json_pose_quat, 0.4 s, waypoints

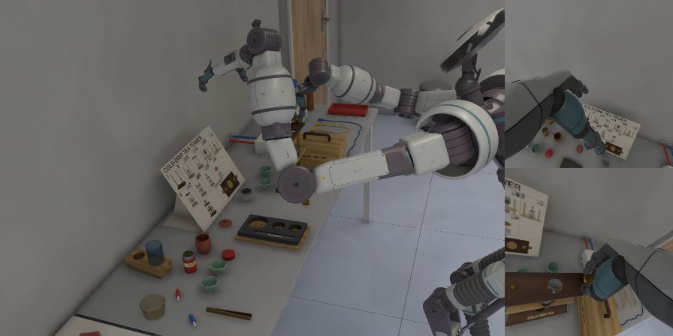R 854 51 286, 0 0 -100, 100 -9 0, 19, tips 23 40 153, 33 79 155, 10 79 155. L 755 506 603, 54 -33 -77, -53 -85 0, 119, tips 21 14 152, 30 -130 154, 6 -130 154. Base. Camera -613 1602 1189, 67 -58 -47, -68 -72 -8
{"right": {"position": [0.854, 0.051, 0.286], "rotation": [0.000, 0.739, 0.673, 0.002], "gripper": 0.019, "thumb": [0.023, 0.040, 0.153], "index": [0.033, 0.079, 0.155], "middle": [0.010, 0.079, 0.155]}, "left": {"position": [0.755, 0.506, 0.603], "rotation": [0.093, 0.906, -0.257, 0.324], "gripper": 0.119, "thumb": [0.021, 0.014, 0.152], "index": [0.030, -0.130, 0.154], "middle": [0.006, -0.130, 0.154]}, "base": [0.000, 0.000, 0.000]}

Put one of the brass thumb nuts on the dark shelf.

{"right": {"position": [0.853, 0.050, 0.281], "gripper": 0.004, "thumb": [0.024, 0.052, 0.149], "index": [0.032, 0.070, 0.153], "middle": [0.010, 0.074, 0.153]}, "left": {"thumb": [0.021, 0.013, 0.152]}}
